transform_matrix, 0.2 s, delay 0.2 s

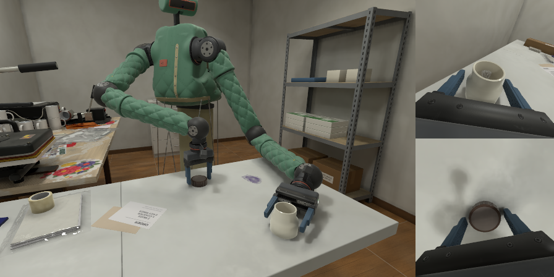R 551 410 749, 0 0 -100, 82 -57 0, 81. L 704 759 768, 95 -22 -24, -23 -97 0, 86. Camera 1238 801 1134, -86 -44 -26, -45 89 -2
right matrix: 0.572 0.821 -0.001 0.551 0.821 -0.572 -0.004 0.410 -0.004 0.002 -1.000 0.749; gripper: 0.081
left matrix: 0.232 -0.230 0.945 0.704 -0.056 -0.973 -0.223 0.759 0.971 -0.002 -0.238 0.768; gripper: 0.086

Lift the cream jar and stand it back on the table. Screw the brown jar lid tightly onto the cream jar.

right matrix: 0.572 0.820 0.001 0.551 0.820 -0.572 -0.003 0.410 -0.002 0.002 -1.000 0.745
left matrix: 0.233 -0.229 0.945 0.703 -0.057 -0.973 -0.222 0.758 0.971 -0.002 -0.239 0.762
